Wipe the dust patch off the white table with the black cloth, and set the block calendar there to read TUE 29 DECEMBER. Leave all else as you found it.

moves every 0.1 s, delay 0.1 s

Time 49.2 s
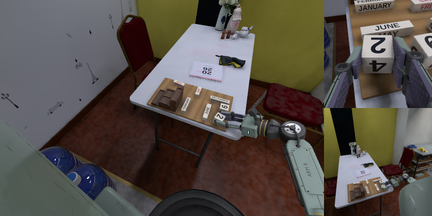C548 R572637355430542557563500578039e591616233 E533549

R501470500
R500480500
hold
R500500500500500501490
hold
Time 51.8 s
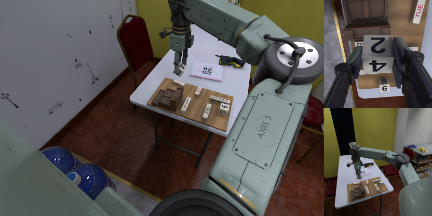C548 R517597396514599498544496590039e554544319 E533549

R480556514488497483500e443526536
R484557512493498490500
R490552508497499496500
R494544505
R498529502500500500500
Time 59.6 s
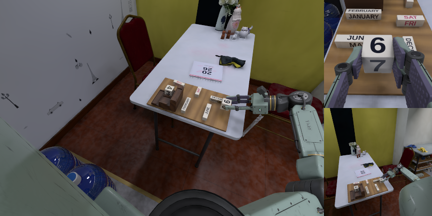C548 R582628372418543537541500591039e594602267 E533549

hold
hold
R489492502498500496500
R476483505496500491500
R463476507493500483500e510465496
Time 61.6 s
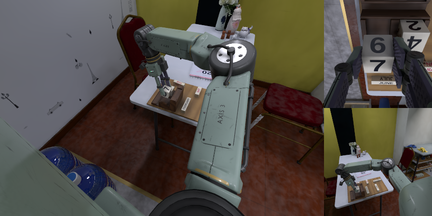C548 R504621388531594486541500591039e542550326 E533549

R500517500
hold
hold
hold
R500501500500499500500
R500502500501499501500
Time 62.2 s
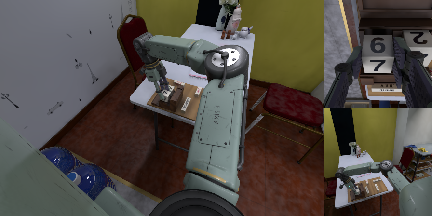C548 R504627388531594486541500591039e541554328 E533549

R500505500
R501507500
R500506500499500499500
R500503500499500497500
R499502500498500495500
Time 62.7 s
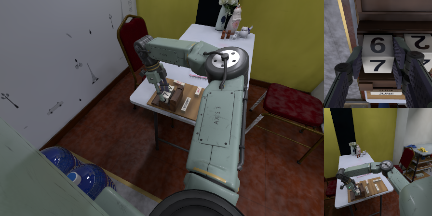C548 R504630388531594486541500591039e541555328 E533549

R498502501497500493500
R498502501497500494500
hold
hold
hold
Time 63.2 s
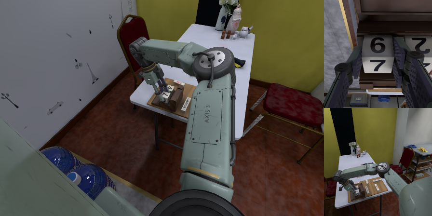C548 R503631389539590482541500591039e535556331 E533549

R500500500500500501510
R500500500500500500505
hold
hold
R500498500
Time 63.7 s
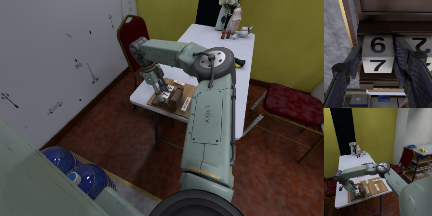C548 R503631388539591483541500591044e535556331 E533549

R500488500
R500477500
R500466500
R501463501501501500500
R504471507507510500500
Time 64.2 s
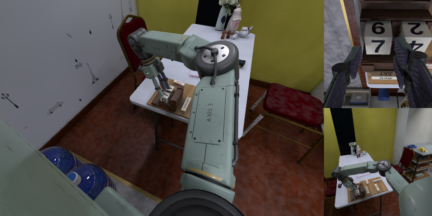C548 R503618389538591483541500591044e535550329 E533549

R508485513513520500540
R512496518517526501500
R514501521517528501500
R516504524517528502500
R516507525517528503500
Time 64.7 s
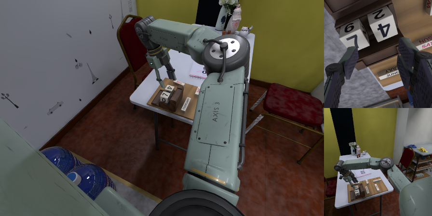C548 R509614397533594492573480565059e538547327 E533549

R517509526516528503500
R517511527516528504500
R517514527516528505500
R517516526515529506500
R516517525514529507500
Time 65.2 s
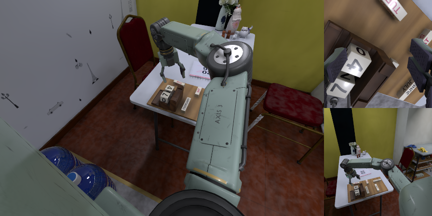C548 R518621412524597506597476507084e542552327 E533549

R515518524514529507500
R514519521514529508500
R512519518513528508500
R509518515512526508500
R505515510510521507500
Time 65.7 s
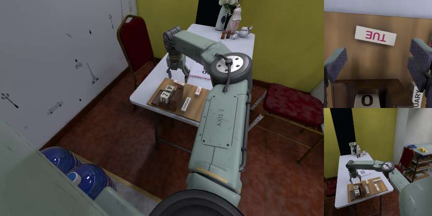C548 R525631423516597518588494454084e546559327 E533549

R503509505506512505500
R501503501502504502500
R500500500
hold
R500501500
R500511502
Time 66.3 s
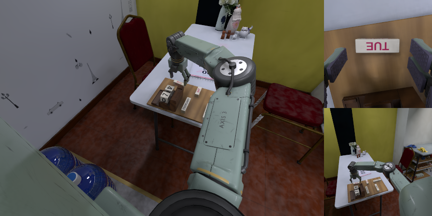C548 R526633424514597521583500444084e548560327 E533549

R500521504500499500500
R501522504
R501515502
R501507501
hold
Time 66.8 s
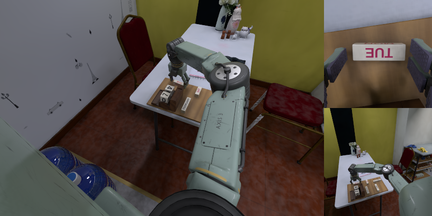C548 R526641425514597521584500445084e546565328 E533549

hold
R500500500500500500477
hold
hold
hold
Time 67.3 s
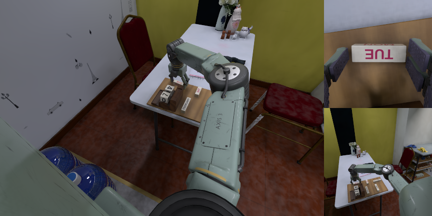C548 R526641426514597522583500445073e546565328 E533549

hold
hold
hold
hold
R500499500
R500492500
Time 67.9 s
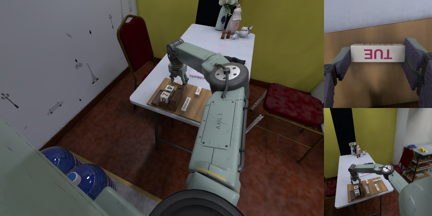C548 R526641426514597522583500445069e546565328 E533549

R500483500
R500474500
R500472500
R500481500
R501493500
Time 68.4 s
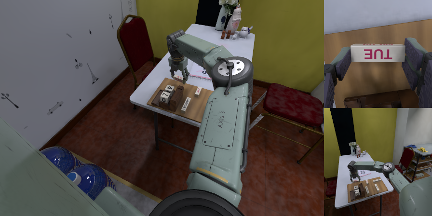C548 R526631426514597522584500445069e546560327 E533549

hold
R500500500
R500500500500498500500
R500500500498490500500
R500500500496482500500
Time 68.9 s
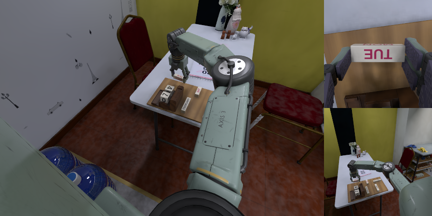C548 R526630426513597522585500447069e547560327 E533549

R500500499496475500500
R500500499496471501500
R501501499496469501500
R501503500497469501500
R501504500498468501500
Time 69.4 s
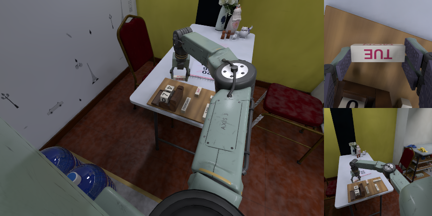C548 R526631425503598518600498494069e548563327 E533549

R501504499499468502500
R500505499499469502500
R501505499500468502500
R500506499501468502500
R501506500502468502500
